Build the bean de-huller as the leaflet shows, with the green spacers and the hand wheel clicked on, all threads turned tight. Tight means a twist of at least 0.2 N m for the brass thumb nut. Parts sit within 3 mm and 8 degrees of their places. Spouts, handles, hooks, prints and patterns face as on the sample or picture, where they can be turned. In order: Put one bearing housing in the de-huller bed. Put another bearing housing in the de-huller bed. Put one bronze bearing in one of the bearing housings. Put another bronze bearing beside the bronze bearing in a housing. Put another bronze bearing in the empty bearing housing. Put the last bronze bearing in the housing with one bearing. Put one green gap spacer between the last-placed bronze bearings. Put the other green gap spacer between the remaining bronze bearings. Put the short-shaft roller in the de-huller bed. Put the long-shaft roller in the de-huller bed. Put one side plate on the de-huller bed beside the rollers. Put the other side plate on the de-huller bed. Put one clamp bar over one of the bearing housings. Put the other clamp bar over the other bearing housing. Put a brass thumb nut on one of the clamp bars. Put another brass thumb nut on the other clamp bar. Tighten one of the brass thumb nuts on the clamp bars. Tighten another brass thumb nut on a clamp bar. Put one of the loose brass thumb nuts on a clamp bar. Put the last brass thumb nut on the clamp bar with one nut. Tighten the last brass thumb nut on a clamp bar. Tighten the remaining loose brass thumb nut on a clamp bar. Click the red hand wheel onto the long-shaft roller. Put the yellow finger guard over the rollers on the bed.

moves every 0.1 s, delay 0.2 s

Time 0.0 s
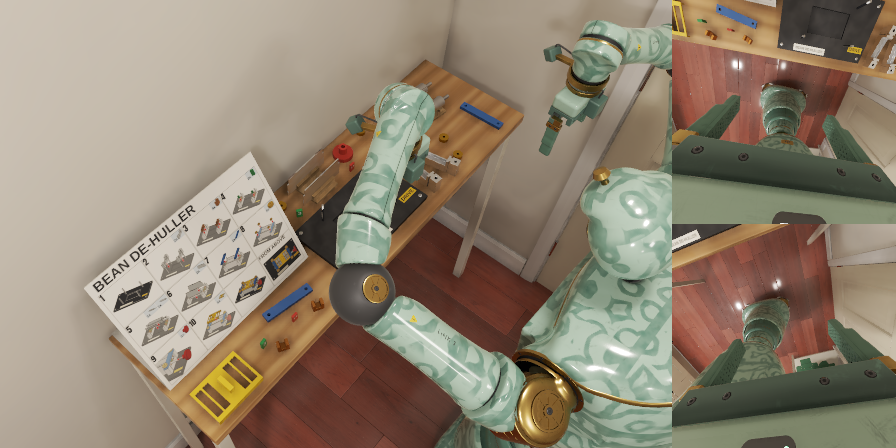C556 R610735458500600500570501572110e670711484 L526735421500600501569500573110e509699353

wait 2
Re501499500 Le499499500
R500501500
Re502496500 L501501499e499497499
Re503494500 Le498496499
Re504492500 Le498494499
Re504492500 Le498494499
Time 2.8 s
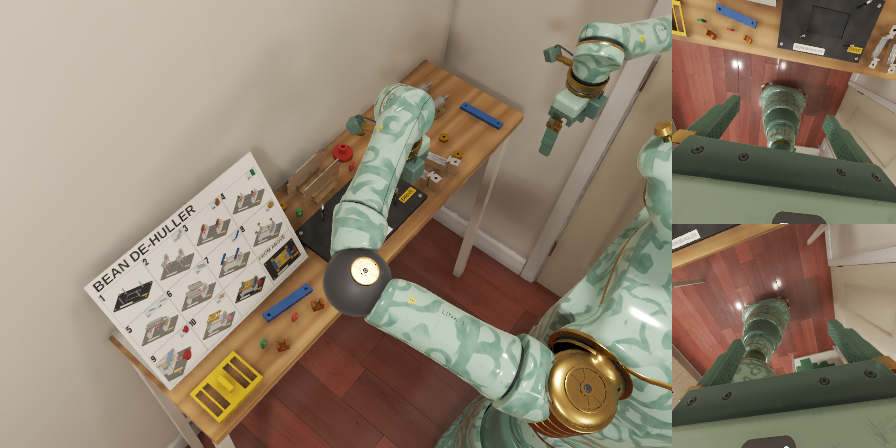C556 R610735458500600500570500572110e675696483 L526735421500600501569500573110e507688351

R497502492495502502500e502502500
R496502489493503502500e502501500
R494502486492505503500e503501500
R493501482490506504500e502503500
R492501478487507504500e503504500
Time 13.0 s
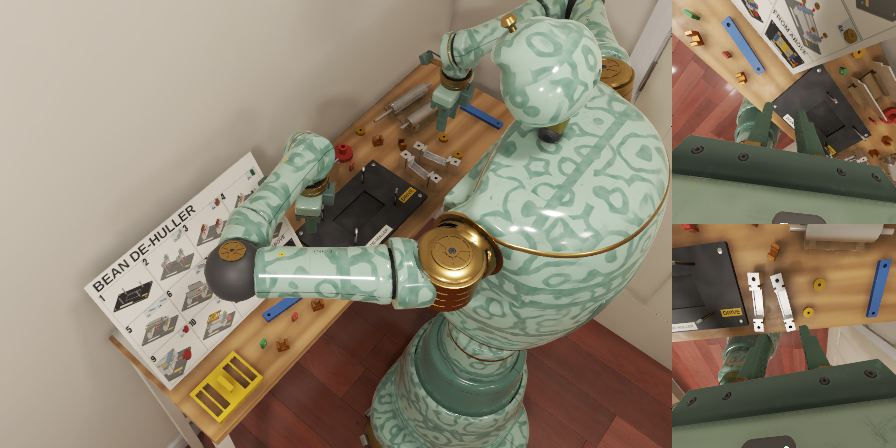C556 R565780508501600499555500583040e630719536 L487776434499600500509500600029e463708366

R499541500 L505548462500480500500
R499529500500499501500 L505547463499481500500
R500515500500499501500 L504537470499485500500
L503527478500490500500
L501514489
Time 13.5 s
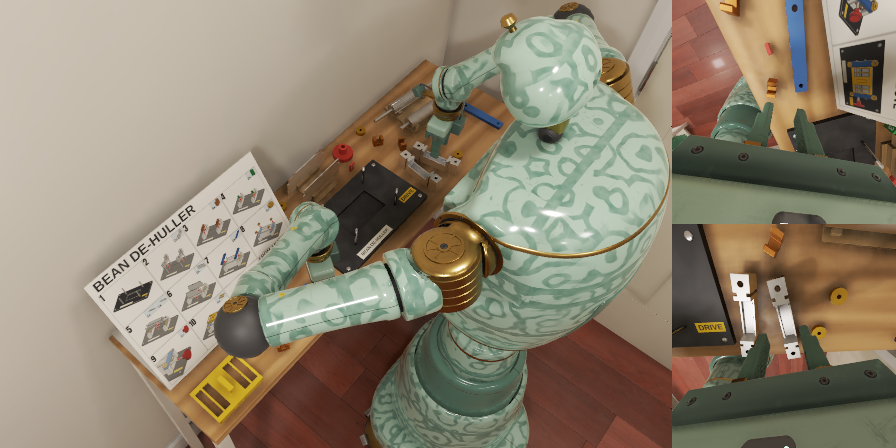C556 R564805509500600499551501586040e628731534 L490805412501600500467501594029e466722350

hold
L500500500
hold
R500500501
R499504503
R499510504501501500500 L500499500500499500500
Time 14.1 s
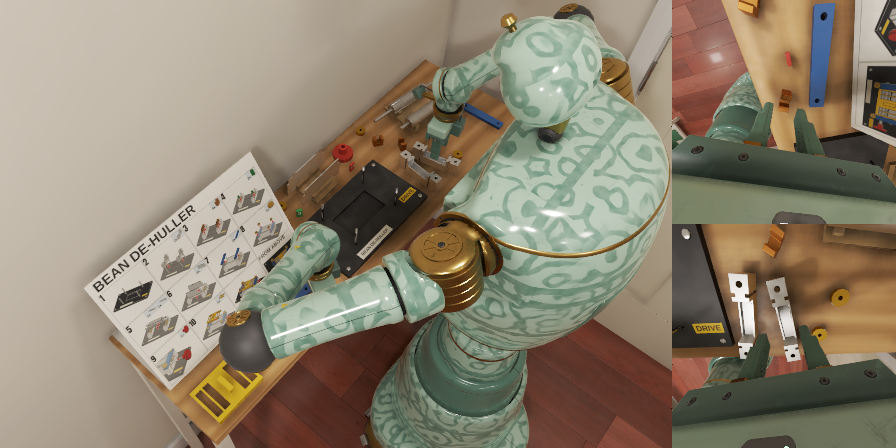C556 R564806509500600499550501586040e628732534 L490810407500600500461500592029e468725345

R500516503
R500520500
R500522499
R500521499
R501514500
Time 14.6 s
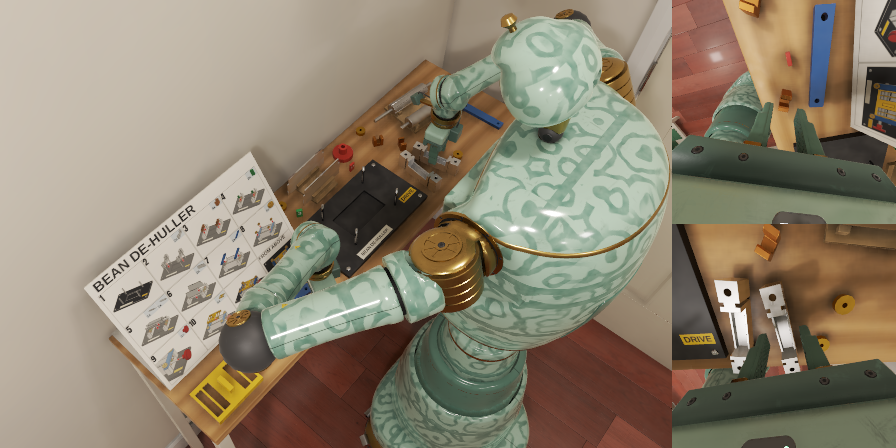C556 R563813510500600500551500586040e627735533 L490810408500600500460500592029e468725345

R501507500
R500502500500500500500
hold
hold
R500499500500500500475
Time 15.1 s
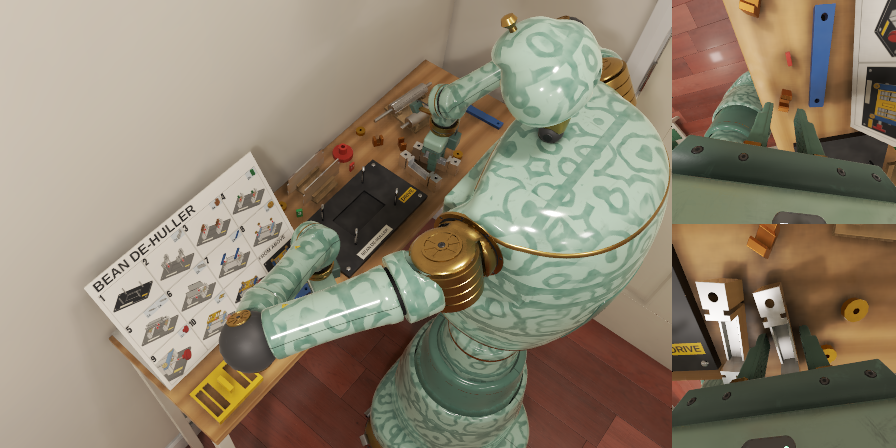C556 R564819510500600500551500586040e627738531 L490810408500600500460500592029e468725345

hold
hold
hold
hold
R500500500500500500493
R500500500500500500504
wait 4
R500486500500501500500
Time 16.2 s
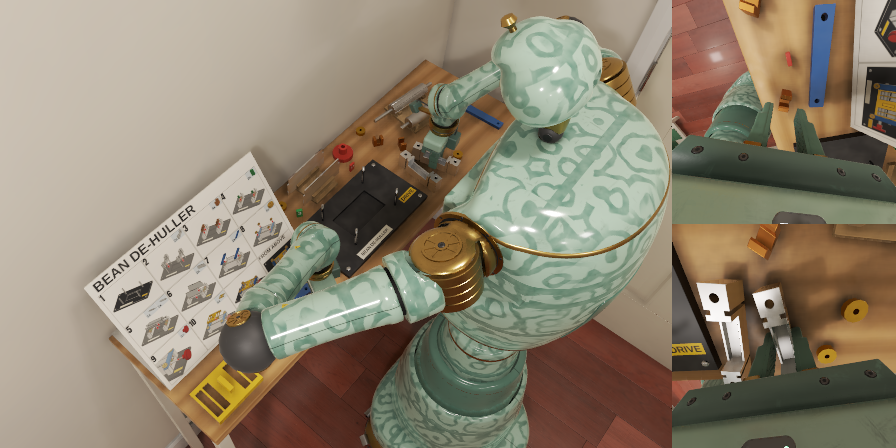C556 R563819510500600500551500586022e626738532 L490810408500600500460500592029e468725345

R499470499500502500500
R493455496500503500500
R486448490500504500500
R474453481500505500500
R463464472500505500500
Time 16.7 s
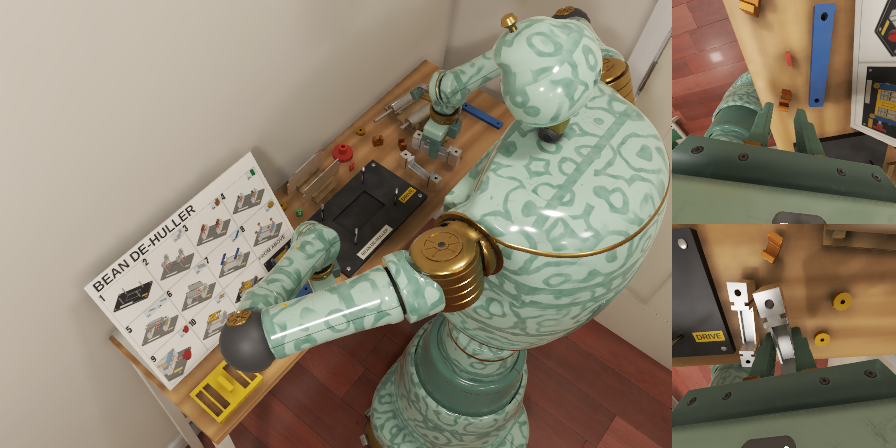C556 R562805509500600500554500584022e627734533 L490810408500600500460500592029e468725345

R455480465500505500500
R453493463499505500500
R452500462499505500500
R454503464500505500500
R466509472500504501500
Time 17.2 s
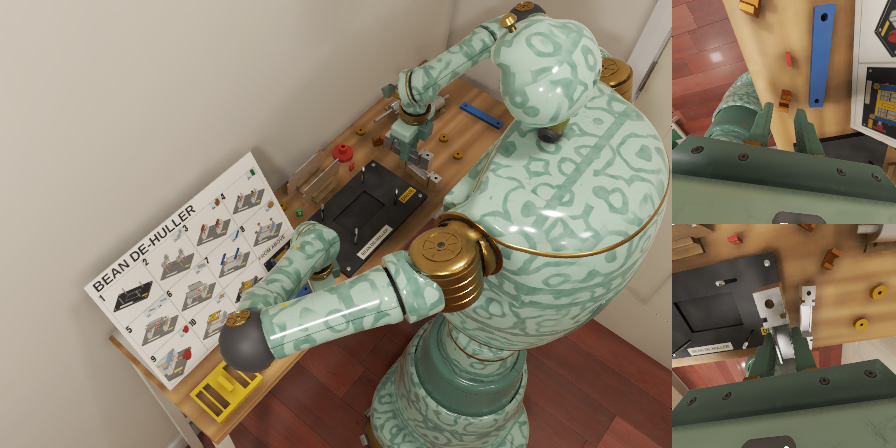C556 R540793493501600500562500579022e603730533 L490810408500600500460500592029e468725345

R479513482
R491510492 L501500500
hold
R501500500
hold
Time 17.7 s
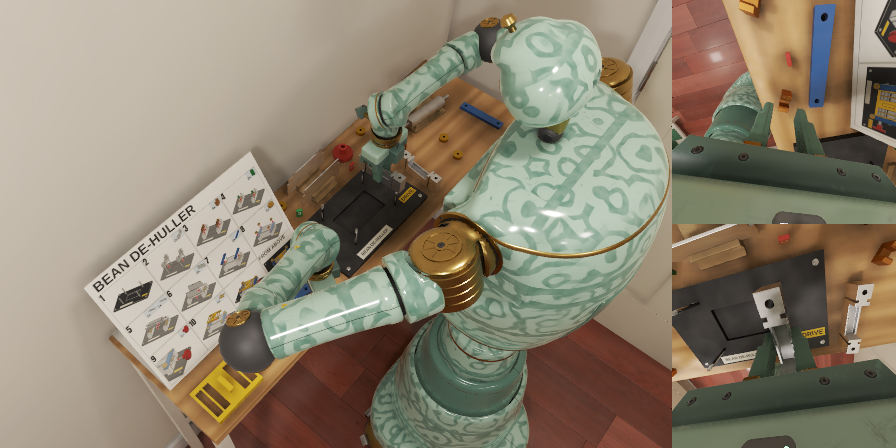C556 R527798483500600500565500576022e584734525 L490810408500600500460500592029e468725345

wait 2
R499500503
R498501506
R499503505
R500505502501500500500
R501505500
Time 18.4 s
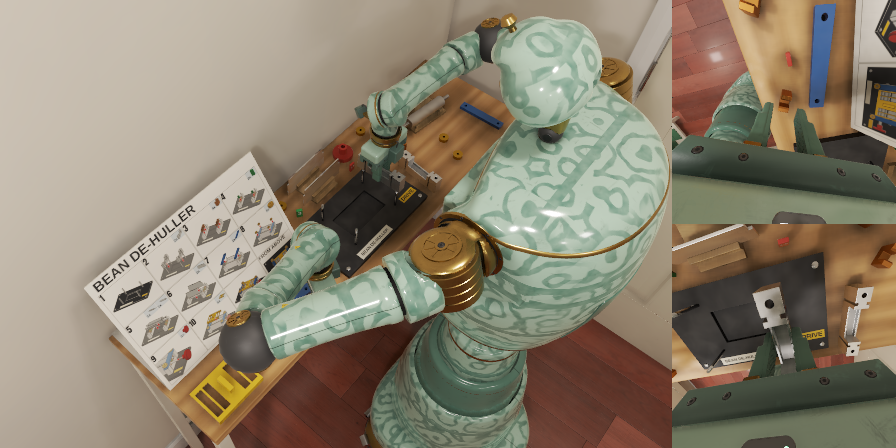C556 R526798484500600500565500576022e585735525 L490810407500600500460500592029e468725345

R500505499
R500507499
R501508499
R501506500
R500504500
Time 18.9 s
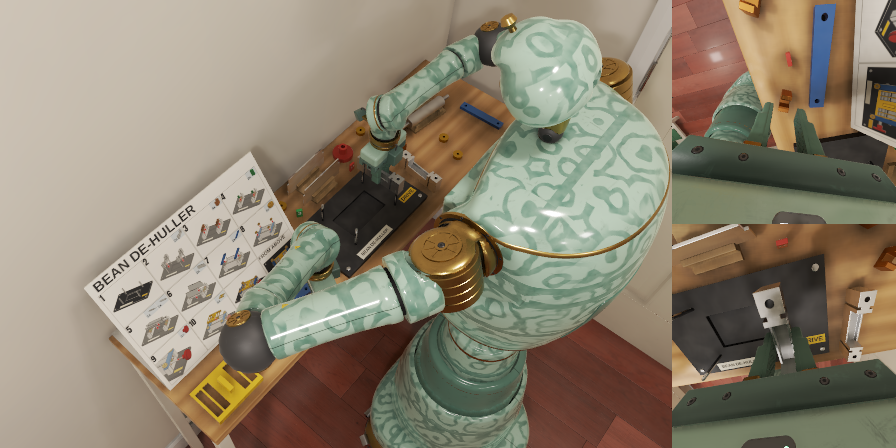C556 R526802485500600501565499576022e585736524 L490810407500600500460500592029e468725345

R500502500
R500501500
hold
hold
R500499499
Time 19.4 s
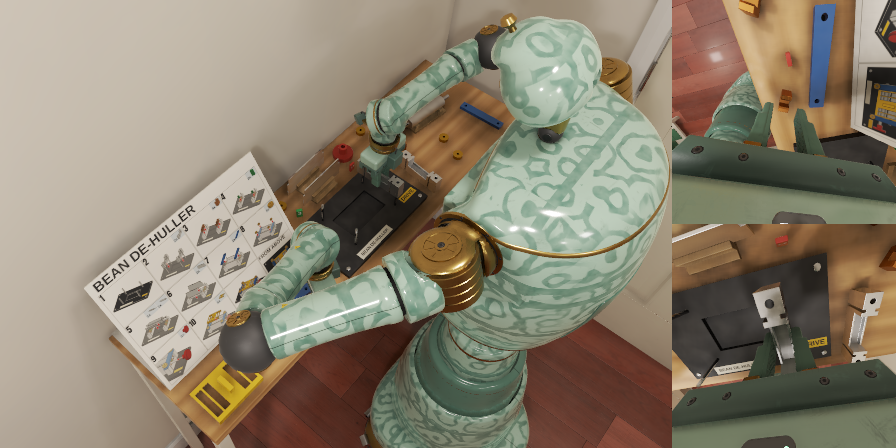C556 R526804485500600501565499576022e585738523 L490810407500600500460500592029e468725345

hold
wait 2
R501505500
R501510500
R501512500
R500512500
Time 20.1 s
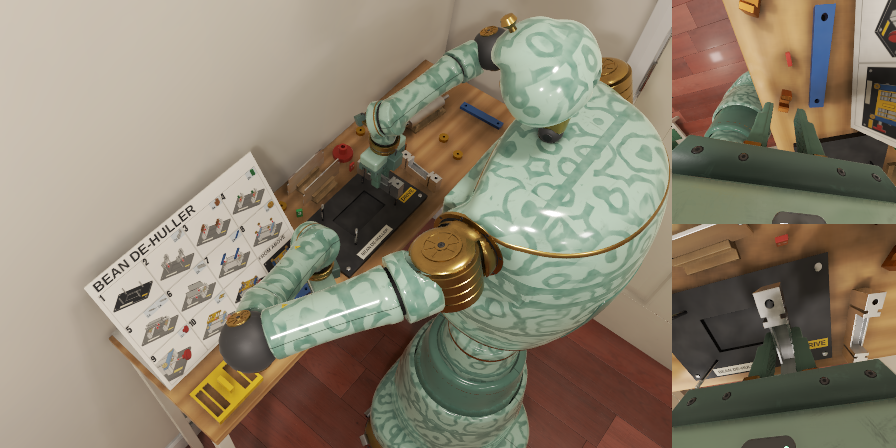C556 R526805485500600501565499576022e585739523 L490810407500600500460500592029e468725345

R500511500
R501511499
R501512500
R500511500
R500508499
